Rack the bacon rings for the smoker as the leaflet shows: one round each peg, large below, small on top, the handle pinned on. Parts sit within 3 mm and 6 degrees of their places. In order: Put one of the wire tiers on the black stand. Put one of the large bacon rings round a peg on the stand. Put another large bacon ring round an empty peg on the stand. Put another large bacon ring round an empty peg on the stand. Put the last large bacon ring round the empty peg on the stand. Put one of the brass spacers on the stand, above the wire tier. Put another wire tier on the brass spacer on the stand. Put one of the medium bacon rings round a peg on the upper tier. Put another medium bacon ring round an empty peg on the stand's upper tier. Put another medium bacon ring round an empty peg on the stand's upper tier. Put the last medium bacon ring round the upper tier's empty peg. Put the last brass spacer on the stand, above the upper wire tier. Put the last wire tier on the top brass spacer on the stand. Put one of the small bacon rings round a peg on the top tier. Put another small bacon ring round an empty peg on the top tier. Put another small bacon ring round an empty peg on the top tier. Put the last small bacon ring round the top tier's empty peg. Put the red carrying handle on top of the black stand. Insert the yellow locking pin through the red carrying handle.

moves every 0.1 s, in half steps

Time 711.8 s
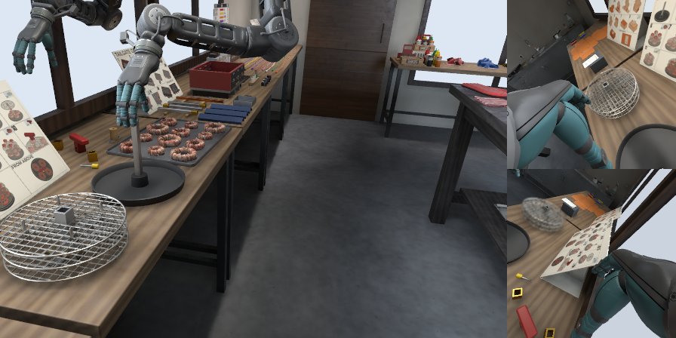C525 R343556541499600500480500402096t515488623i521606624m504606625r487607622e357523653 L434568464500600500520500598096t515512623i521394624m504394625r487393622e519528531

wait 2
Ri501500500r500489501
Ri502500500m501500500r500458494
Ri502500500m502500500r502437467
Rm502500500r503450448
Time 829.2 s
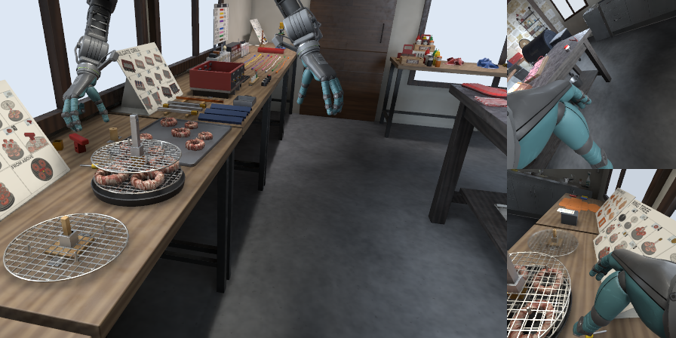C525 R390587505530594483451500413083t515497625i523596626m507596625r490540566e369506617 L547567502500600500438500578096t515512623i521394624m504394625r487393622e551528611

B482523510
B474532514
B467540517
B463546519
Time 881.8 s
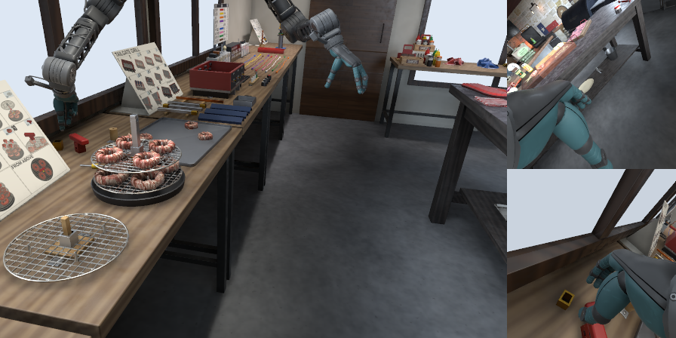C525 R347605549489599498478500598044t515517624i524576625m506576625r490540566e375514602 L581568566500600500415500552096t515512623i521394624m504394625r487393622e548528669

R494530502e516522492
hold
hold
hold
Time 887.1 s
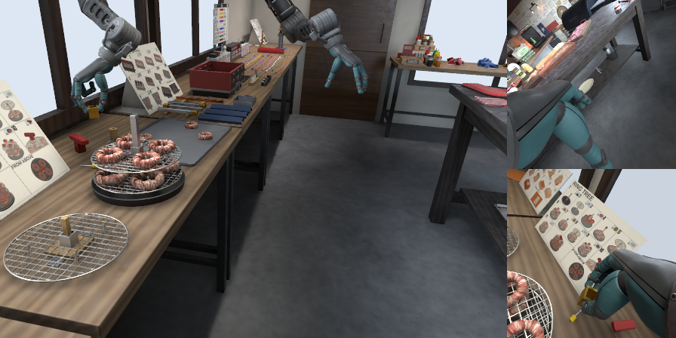C525 R392577507504599489409499458021t515528624i523564625m506565625r490543555e365502597 L582567566500600500415500552096t515512623i521394624m504394625r487393622e548528669

R536478467499462498500e495496492
R536478467500462500500e495498489
R536478467500462500500e493498485
R538476466499462498500e494498483
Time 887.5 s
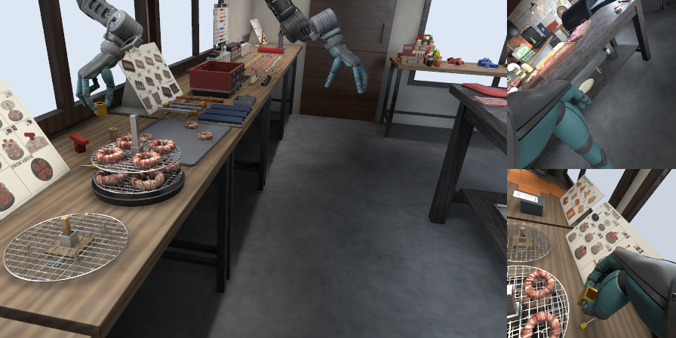C525 R400572501507599491424499435021t515528624i523564625m506565625r490543555e363502594 L582567566500600500415500552096t515512623i521394624m504394625r487393622e548528669

R535478465499462498500e492496481
R538478466500462500500e493496478
R538478466500462500500e491496475
R538476466499462498500e492498477
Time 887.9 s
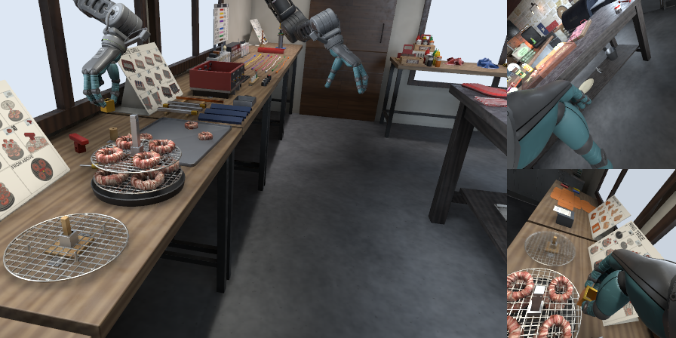C525 R408567494509599493444499417021t515528624i523564625m506565625r490543555e362501590 L582567566500600500415500552096t515512623i521394624m504394625r487393622e548528669

R536478467499462498500e496502479
R538478466500462500500e500508478
R536478467500462500500e502512477
R531484470500468500500e503514479
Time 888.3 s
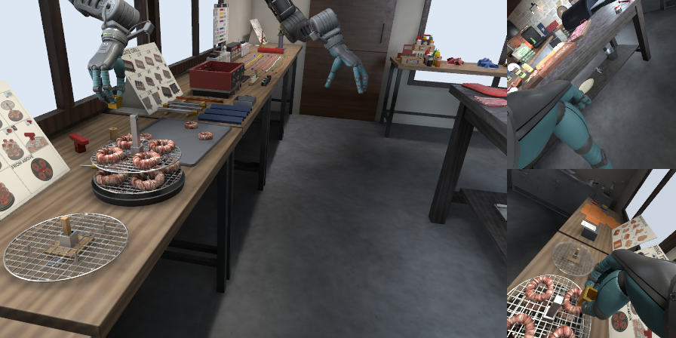C525 R415563487511599496469500405021t515528624i523564625m506565625r490543555e361503585 L582567566500600500415500552096t515512623i521394624m504394625r487393622e548528669

R520498480499478498500e506514487
R514504489499488498500e506510494
Re503506498
hold
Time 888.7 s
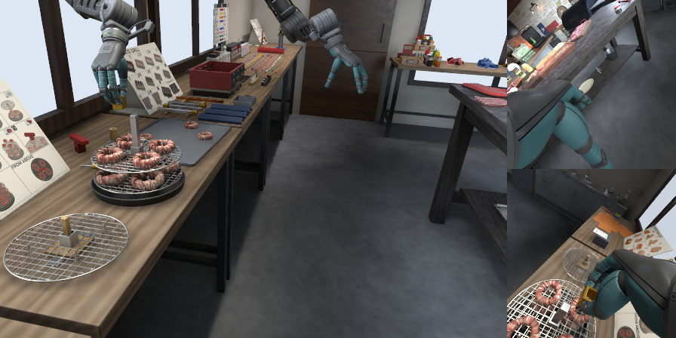C525 R419563484512599497480499402021t515528624i523564625m506565625r490543555e362505583 L582567566500600500415500552096t515512623i521394624m504394625r487393622e548528669

hold
hold
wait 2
R498502501
hold
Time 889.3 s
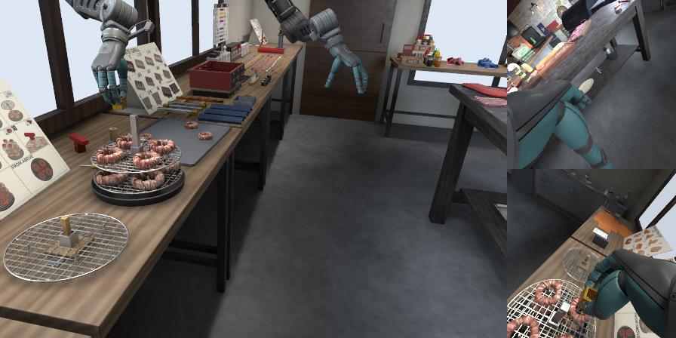C525 R418563484512599497479499402021t515528624i523564625m506565625r490543555e362505583 L581567566500600500415500552096t515512623i521394624m504394625r487393622e548528669

R498500501501498502500
hold
R500498500500500500500
Re506508506
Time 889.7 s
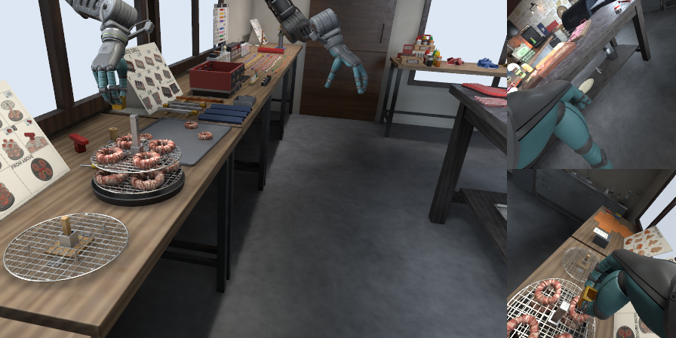C525 R418563484511599497480500402021t515528624i523564625m506565625r490543555e362505583 L581567566500600500415500552096t515512623i521394624m504394625r487393622e548528669

Re523532521
Re544558536
R502500499e562572541
Re570572538
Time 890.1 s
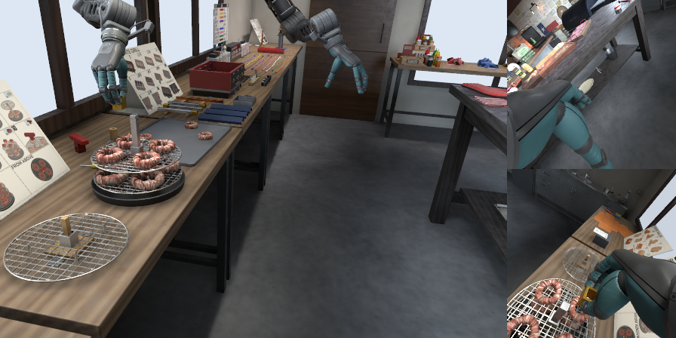C525 R418563484511599497480500402021t515528624i523564625m506565625r490543555e370514589 L581567566500600500415500552096t515512623i521394624m504394625r487393622e548528669

R502500499e575568535
Re580564532
Re584560527
Re588556522
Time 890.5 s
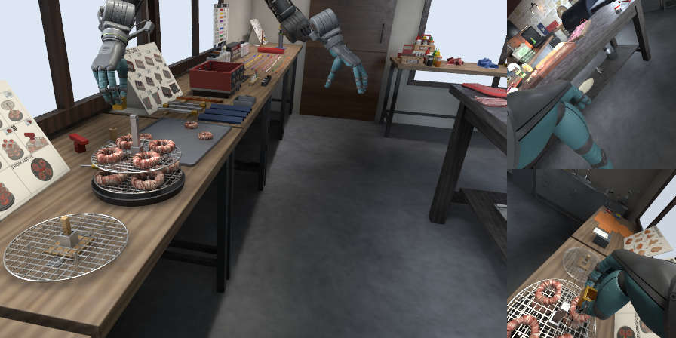C525 R418563484512599497480500402021t515528624i523564625m506565625r490543555e386528595 L581567566500600500415500552096t515512623i521394624m504394625r487393622e548528669

Re591550515
R502498499e593546511
Re580534505
hold
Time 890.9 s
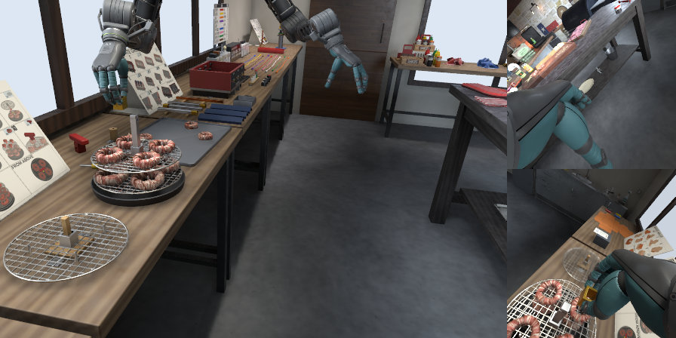C525 R418563484512599497479500402021t515528624i523564625m506565625r490543555e404537597 L582567566500600500415500552096t515512623i521394624m504394625r487393622e548528669

hold
hold
hold
hold
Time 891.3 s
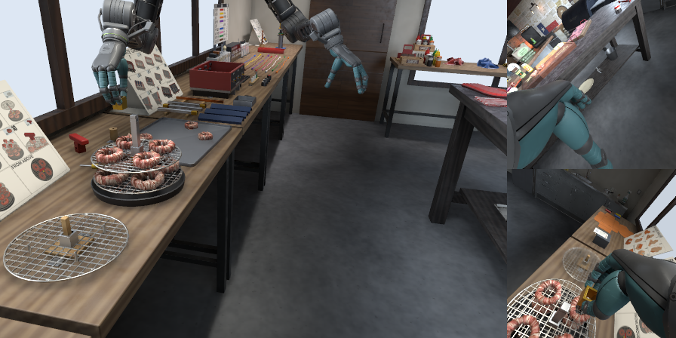C525 R418563484511599497479500402021t515528624i523564625m506565625r490543555e405537597 L581567566500600500415500552096t515512623i521394624m504394625r487393622e548528669

R516504506e494498506
R534508512e487492509
R538510514500502500500e478490507
R531508511e473488503
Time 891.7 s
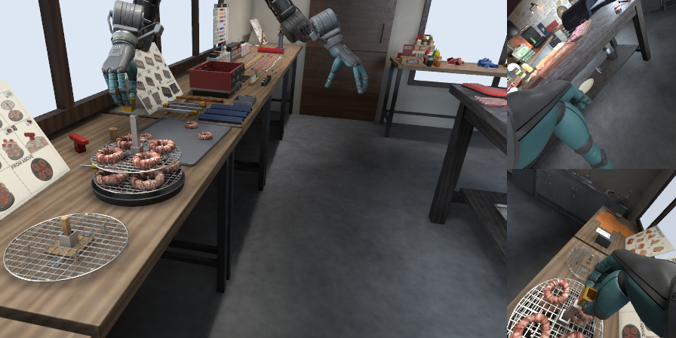C525 R424565486511599497479500402021t514528624i523564625m506565625r490543555e403536599 L582567566500600500415500552096t515512623i521394624m504394625r487393622e548528669

R519510507e474488500
R507514503e478488500
R500520500e480490499
R500524500e480490499
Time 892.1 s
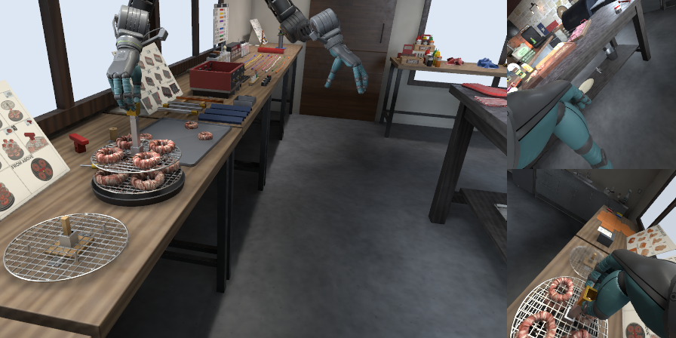C525 R426568487511599497479500402021t514528624i523564625m506565625r490543555e398534599 L581567566500600500415500552096t515512623i521394624m504394625r487393622e548528669

R500536500e475488497
R500552500e468484495
R500572500e455478486
R500584500e448474479
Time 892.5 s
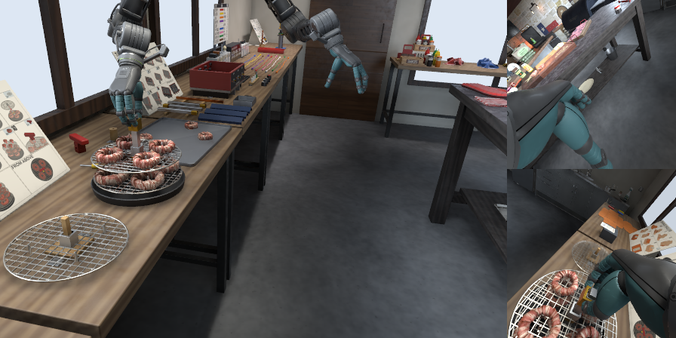C525 R426580487511599497479500402021t514528624i523564625m506565625r490543555e392531598 L581567566500600500415500552096t515512623i521394624m504394625r487393622e548528669

R498574501e455478474
R498554501e469484477
R500528500500500500500e484492486
Re494498494
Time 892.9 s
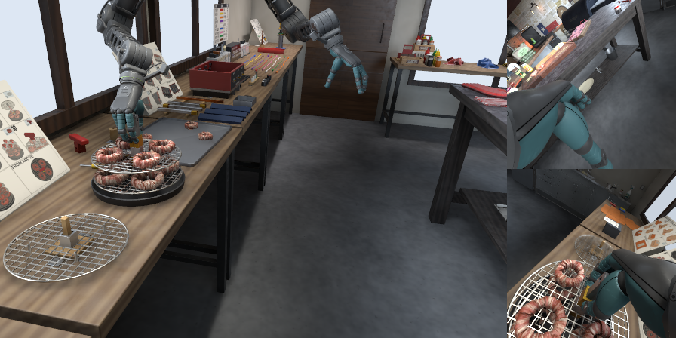C525 R426590487511599497479499402021t514528624i523564625m506565625r490543555e385527593 L581567566500600500415500552096t515512623i521394624m504394625r487393622e548528669

hold
hold
Rt502513497i500493498m500495499e494496494
R500500500t501504499i500498499m500498499e486492490
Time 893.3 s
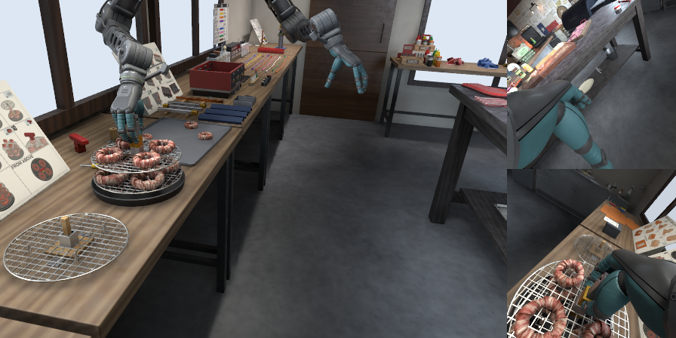C525 R426590487511599497479500402021t515528624i524564625m506565625r490543555e384527593 L581567566500600500415500552096t515512623i521394624m504394625r487393622e548528669

R500498500t500499500i500501500m500501500e482488488
R498494501t500497500i499503500m500503500e481488489
R488482503t500495500i499505500m500505500e479482497
R474468500t500490500i500511500m500510500r500498505e472476501
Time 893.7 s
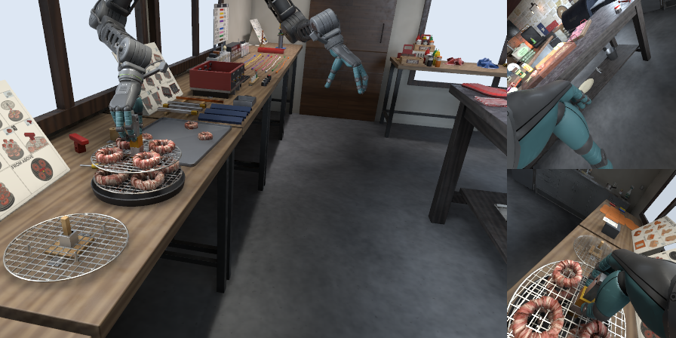C525 R424587487511599497479500402030t515524624i523569625m506569625r490543555e380524591 L581567566500600500415500552096t515512623i521394624m504394625r487393622e548528669

R451462484500496500500t500492500r500499506
R434466464500492500500i501506500r500500507
R424474449500490500500r500499506
R426482441500488500500e463466457
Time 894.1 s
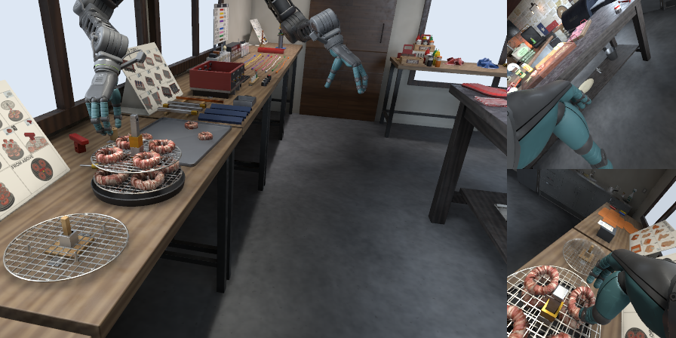C525 R411581480511599498484500401044t514517624i524577625m506576625r490541564e371516587 L581567566500600500415500552096t515512623i521394624m504394625r487393622e548528669

R439486432499488498500e483488456
R454486430499488498500r500500501e498506453
R477488439499490498500e502510456
R492492455500494500500e501506461
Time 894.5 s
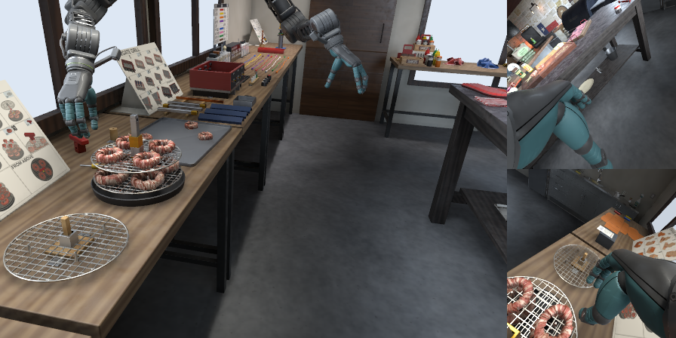C525 R403578466512599499492500400045t514517624i524577625m506576625r490540566e369515577 L581567566500600500415500552096t515512623i521394624m504394625r487393622e548528669

R501496476
hold
R500500500500500500500
hold
hold
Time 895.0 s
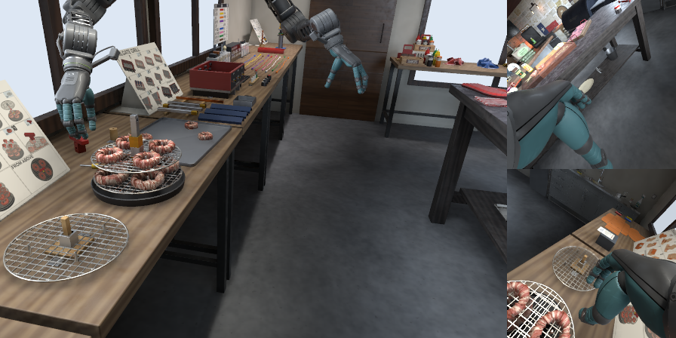C525 R404578464512599499493500400045t514517624i524577625m506576625r490540566e369515574 L581567566500600500415500552096t515512623i521394624m504394625r487393622e548528669

B500500499
B503492490
B509477475
B515462460
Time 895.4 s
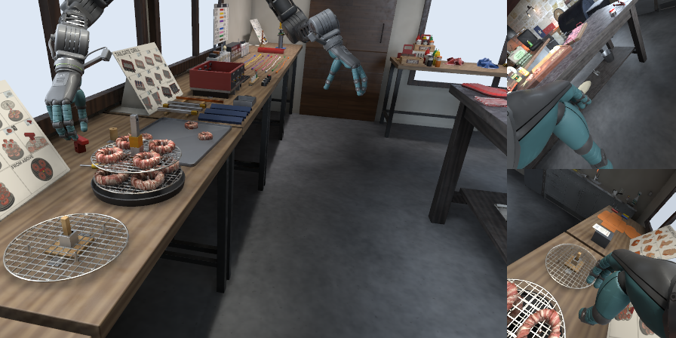C525 R395578462512599499488500401045t515517624i524577625m506576625r490540566e366515573 L578568555500600500417500556096t515512623i521394624m504394625r487393622e549528663

B518454452
B519455452
B517464461
B511479477
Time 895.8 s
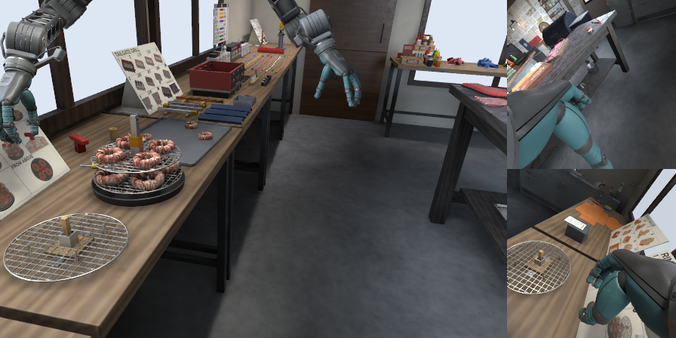C525 R371577451512599497476500403045t514517624i524577625m506576625r490540566e356515567 L564567521500600500425500566096t515512623i521394624m504394625r487393622e549528631

hold
hold
hold
hold
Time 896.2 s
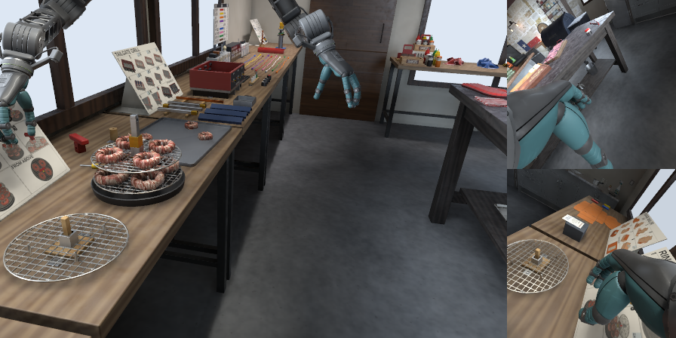C525 R371578452512599497476500403045t515517624i524577625m506576625r490540566e355515566 L564567521500600500425500566096t515512623i521394624m504394625r487393622e548528628

hold
hold
R512514482498500494500
R523528461497498485500
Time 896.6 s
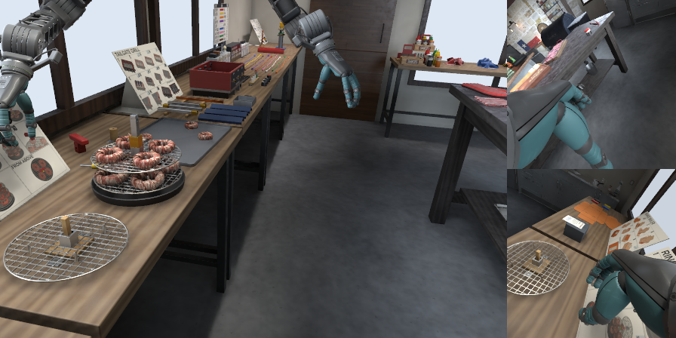C525 R372580450515599496476500403045t514517624i524577625m506576625r490540566e356516565 L563567521500600500425500566096t515512623i521394624m504394625r487393622e549528628

R537542440494498476500
R544550428493498471500
R549558421492498469500
R549558418492498469500
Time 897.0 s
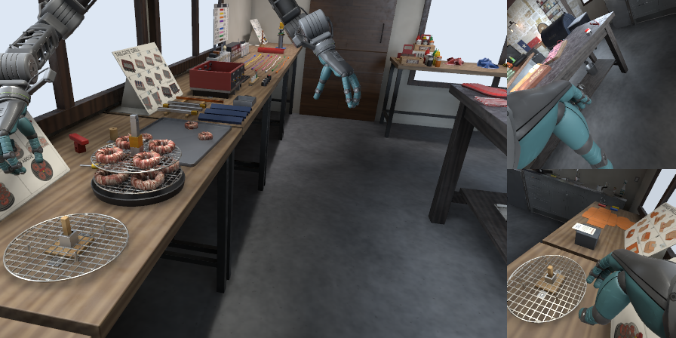C525 R382590434535593492478500403045t515517624i524577625m506576625r490540566e359521551 L564567521500600500425500566096t515512623i521394624m504394625r487393622e548528628

R549560421491498468500
R549560421492498469500
R546562425493500471500
R541562431493500474500
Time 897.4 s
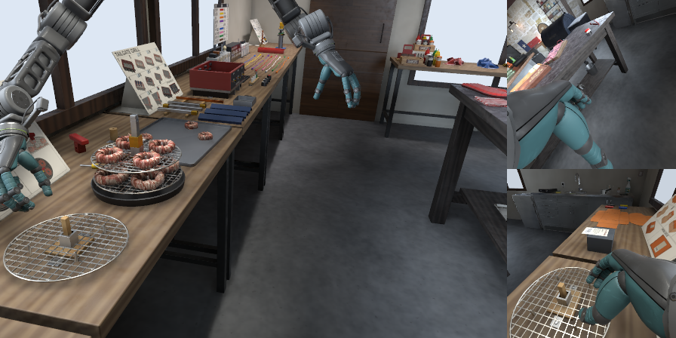C525 R393602418554583489479500402045t515517624i524577625m506576625r490540566e368526533 L563567521500600500425500566096t515512623i521394624m504394625r487393622e548528628

R528560455495500482500
R516552480
R505532497499500498500
R501514502
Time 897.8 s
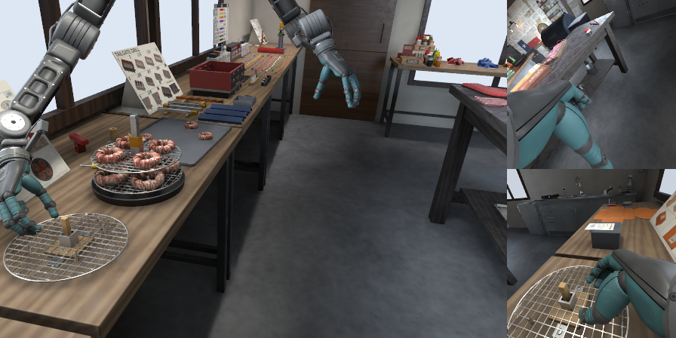C525 R396611414560579488479500402045t515517624i524577625m506576625r490540566e381531523 L564567521500600500425500566096t515512623i521394624m504394625r487393622e548528628

hold
hold
hold
hold
R517506496
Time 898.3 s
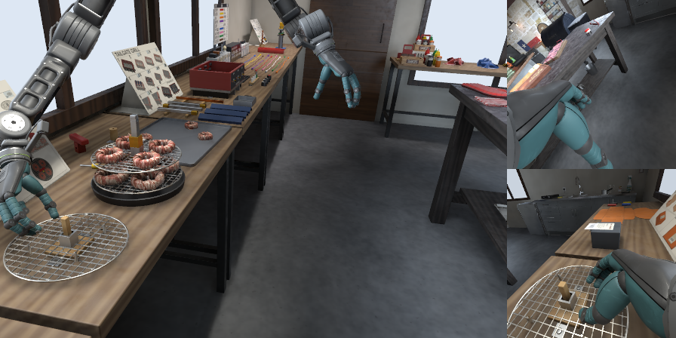C525 R396611414559580487479500402045t514517624i524577625m506576625r490540566e381531523 L563567521500600500425500566096t515512623i521394624m504394625r487393622e548528628

R535514492
R548522490
R547524491501500502500
R536524493
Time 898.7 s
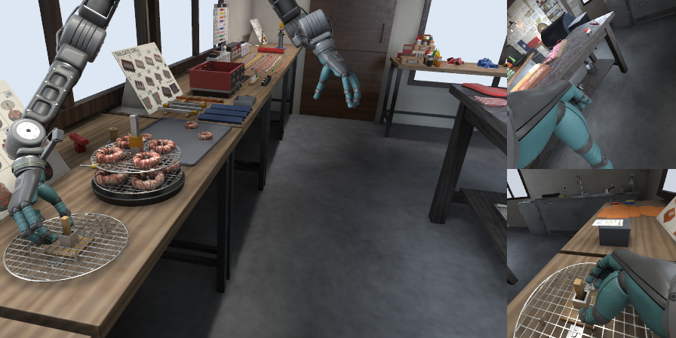C525 R405615412559580488479500402045t515517624i524577625m506576625r490540566e386533520 L563567521500600500425500566096t515512623i521394624m504394625r487393622e548528628

R528520496
R515512497
hold
hold
hold
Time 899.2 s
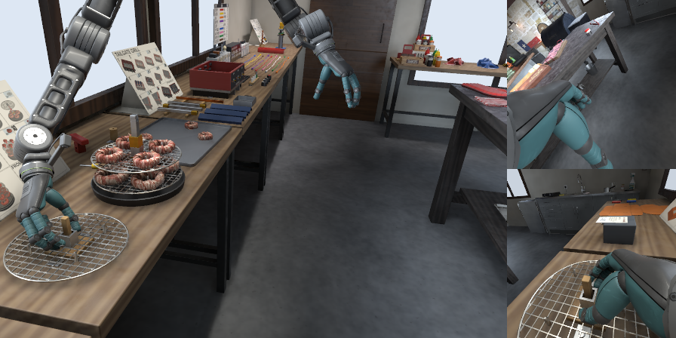C525 R407617411559580488479500402045t515517624i524577625m506576625r490540566e390533518 L563567521500600500425500566096t515512623i521394624m504394625r487393622e548528628

Rt500506500i500494500m500495500
Rt500512500i500488500m500489500
Rt500512500i500488500m500489500
Rt500511500i500489500m500489500
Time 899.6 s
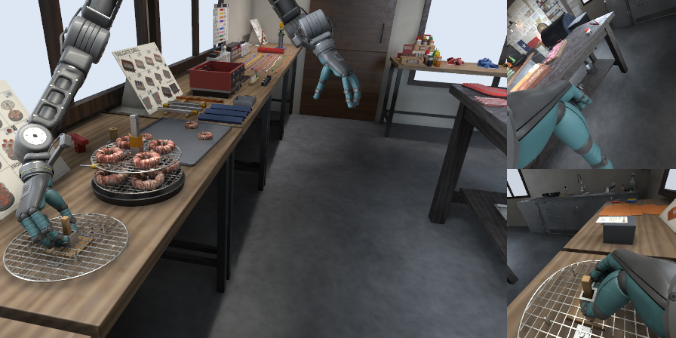C525 R407617412559580488479500402024t515527625i524565626m506566625r490540566e390533518 L563567521500600500425500566096t515512623i521394624m504394625r487393622e548528628

Rt500498500i500494500m500495500
Rt501503499i499498499m500499499
R501502502t501511497i499496498m500498498r500500498
Rt502519495i499495498m500496498r500500497
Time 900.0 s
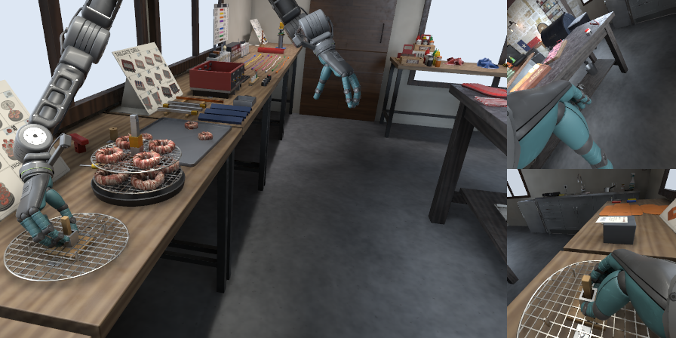C525 R407617412559580488479500402022t515527624i524564625m506565625r490541565e390533518 L564567521500600500425500566096t515512623i521394624m504394625r487393622e548528628

R500496500t502518495i499493498m500494498
R499474498t502518495i498491497m500492497r500500497
R497444499t502517495r500500497
R496412498
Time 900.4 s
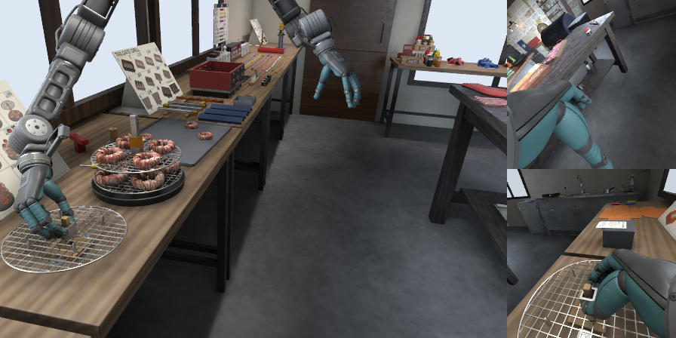C525 R407610412559580488479500402021t514528624i523564625m507565625r490541561e385532521 L564567521500600500425500566096t515512623i521394624m504394625r487393622e548528628

R498394504r500500497
R505392526
R508400549
R511412572r500501498
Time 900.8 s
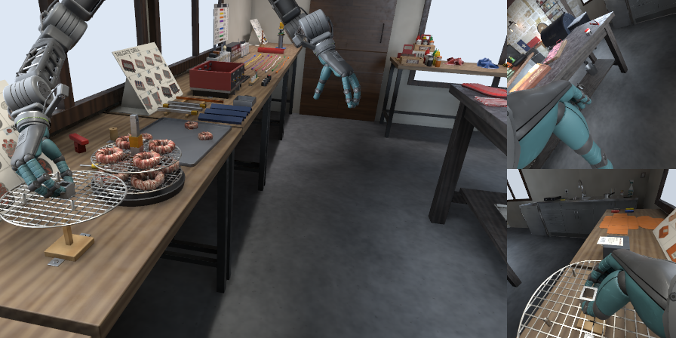C525 R408589419558580488479500402021t514528624i523564625m507565625r490541558e369527532 L563567521500600500425500566096t515512623i521394624m504394625r487393622e548528628

R513416579
R512420585
R513420587i499491498r500501499
R513426589
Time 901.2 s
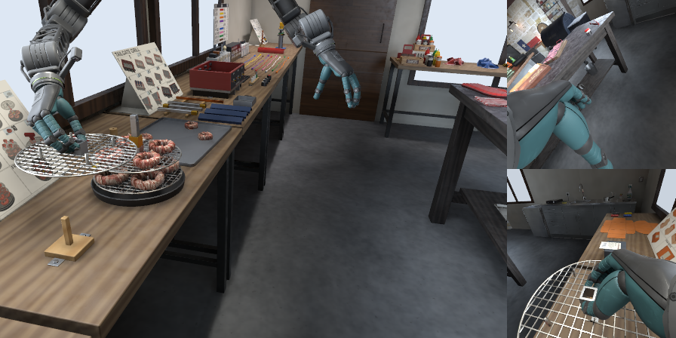C525 R411573436558580487479500402021t514528624i524564625m507565625r490542556e362524551 L563567521500600500425500566096t515512623i521394624m504394625r487393622e548528628

R515432593
R515446600
R515458604
R517476611
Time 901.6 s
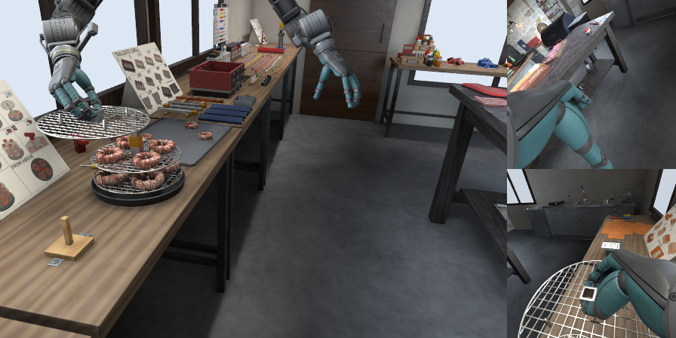C525 R413563457558580487479500402021t514528624i524564626m507565625r490542556e361520571 L564567521500600500425500566096t515512623i521394624m504394625r487393622e548528628

R518486612
R518494612
R515498604e512442595
R512506581e495440563
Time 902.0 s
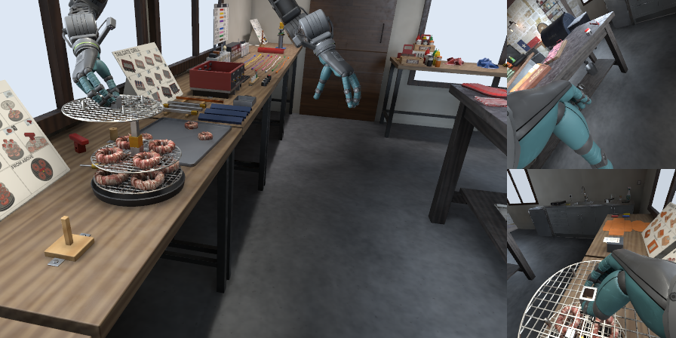C525 R417562480558580488479500402021t514528624i524564626m507565625r490542556e364511593 L564567521500600500425500566096t515512623i521394624m504394625r487393622e548528628

R508514552e484450530
R504512524e487474509
Re493490500
hold
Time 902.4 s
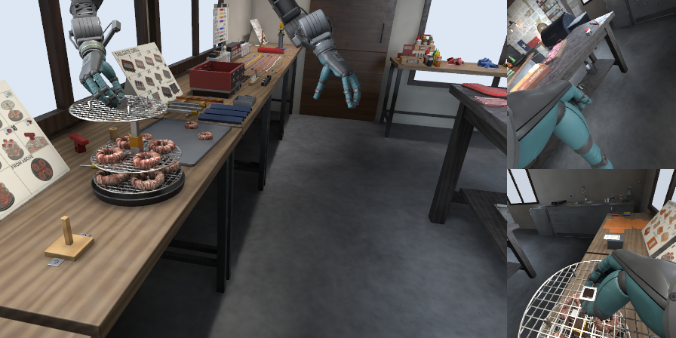C525 R418564484559580488480500402021t514528624i524564626m507565625r490542556e363505597 L563567521500600500425500566096t515512623i521394624m504394625r487393622e548528628

hold
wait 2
R502498499
hold
hold
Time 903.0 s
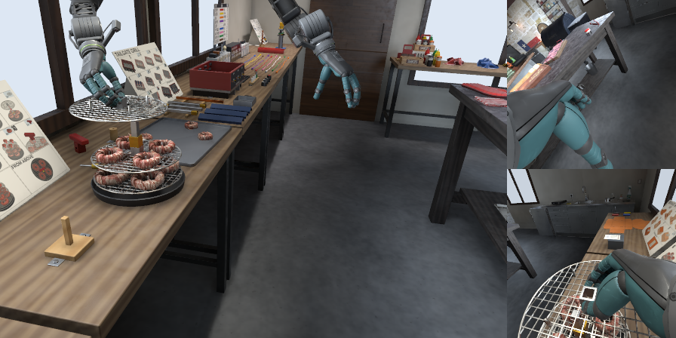C525 R418564484559580488480500402021t514528624i524564626m507565625r490542556e363505597 L564567521500600500425500566096t515512623i521394624m504394625r487393622e548528628

hold
R514504507499502498500e505502504
R530508514500502496500e510504508
R535508518500504496500e510504508
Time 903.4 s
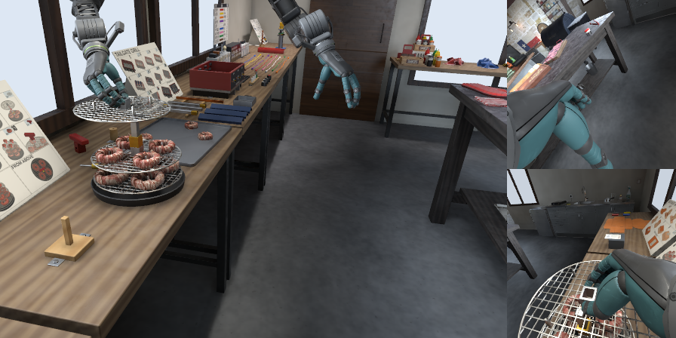C525 R421565486560579487479500402021t514528624i524564626m507565625r490542556e364505598 L563567521500600500425500566096t515512623i521394624m504394625r487393622e548528628

R530506514e507502507
R517510511499502498500
R508514505e494498494
R500520500e487498487
